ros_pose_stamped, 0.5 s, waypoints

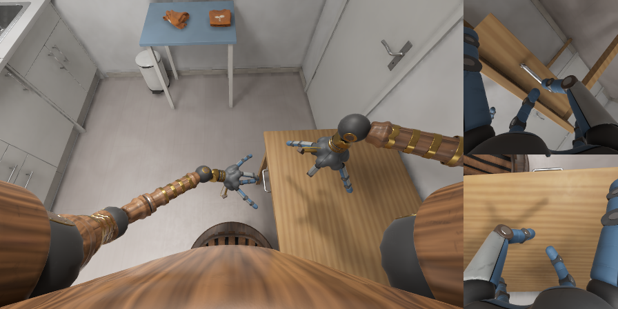R 422 -351 943, 0 1 -100, 71 -71 -1, 40, tips 0 -30 179, 146 0 158, 0 29 179, -146 0 157. L 446 -122 710, 5 -90 -43, -2 43 -90, 11, tips 0 16 178, 140 0 163, 0 -15 178, -140 0 163. Base. Head 0 63. Camera 98 -2 1698, 45 0 -89, 0 -100 0
right_pose: {position: {x: 0.4216, y: -0.3514, z: 0.9434}, orientation: {x: -0.924, y: -0.382, z: 0.000, w: 0.003}}
right_gripper: {position: 0.0396}
right_thumb: {thumb_x: 0.0000, thumb_y: -0.0297, thumb_z: 0.1788}
right_index: {index_x: 0.1457, index_y: -0.0001, index_z: 0.1577}
right_middle: {middle_x: 0.0000, middle_y: 0.0295, middle_z: 0.1789}
right_ring: {ring_x: -0.1462, ring_y: 0.0002, ring_z: 0.1574}
left_pose: {position: {x: 0.4465, y: -0.1215, z: 0.7098}, orientation: {x: -0.022, y: 0.845, z: -0.535, w: 0.015}}
left_gripper: {position: 0.0114}
left_thumb: {thumb_x: 0.0000, thumb_y: 0.0156, thumb_z: 0.1779}
left_index: {index_x: 0.1397, index_y: -0.0002, index_z: 0.1626}
left_middle: {middle_x: 0.0003, middle_y: -0.0154, middle_z: 0.1776}
left_ring: {ring_x: -0.1396, ring_y: 0.0001, ring_z: 0.1626}
base: {forward: 0.0000, left: 0.0000, turn_left: 0.000}
head: {pan: 0.002, tilt: 1.100}

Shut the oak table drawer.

right_pose: {position: {x: 0.4217, y: -0.3508, z: 0.9434}, orientation: {x: -0.926, y: -0.377, z: -0.001, w: 0.001}}
right_gripper: {position: 0.0397}
right_thumb: {thumb_x: 0.0000, thumb_y: -0.0298, thumb_z: 0.1788}
right_index: {index_x: 0.1460, index_y: -0.0001, index_z: 0.1579}
right_middle: {middle_x: 0.0000, middle_y: 0.0296, middle_z: 0.1789}
right_ring: {ring_x: -0.1458, ring_y: 0.0002, ring_z: 0.1578}
left_pose: {position: {x: 0.4488, y: -0.0308, z: 0.7491}, orientation: {x: -0.021, y: 0.875, z: -0.484, w: 0.011}}
left_gripper: {position: 0.0358}
left_thumb: {thumb_x: 0.0000, thumb_y: 0.0271, thumb_z: 0.1788}
left_index: {index_x: 0.1451, index_y: -0.0002, index_z: 0.1575}
left_middle: {middle_x: -0.0002, middle_y: -0.0279, middle_z: 0.1784}
left_ring: {ring_x: -0.1457, ring_y: 0.0001, ring_z: 0.1574}
base: {forward: 0.0000, left: -0.0001, turn_left: -0.001}
head: {pan: 0.004, tilt: 1.099}
